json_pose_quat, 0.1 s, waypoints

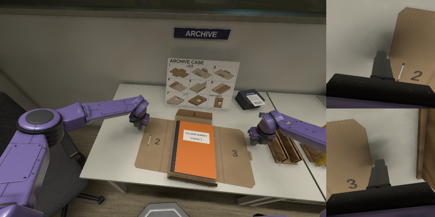R 436 -490 36, 2 -11 -99, -15 -98 10, 0. L 557 109 37, 6 9 -99, -24 -96 -11, 0. Base. Head -2 50. Camera 127 -3 717, 64 -3 -77, -4 -100 0
{"right": {"position": [0.436, -0.490, 0.036], "rotation": [0.053, 0.996, -0.073, 0.012], "gripper": 0.000}, "left": {"position": [0.557, 0.109, 0.037], "rotation": [0.051, -0.991, 0.125, -0.025], "gripper": 0.000}, "base": [0.000, 0.000, 0.000], "head": [-0.042, 0.879]}

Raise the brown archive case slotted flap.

{"right": {"position": [0.436, -0.490, 0.033]}, "left": {"position": [0.558, 0.108, 0.033]}}
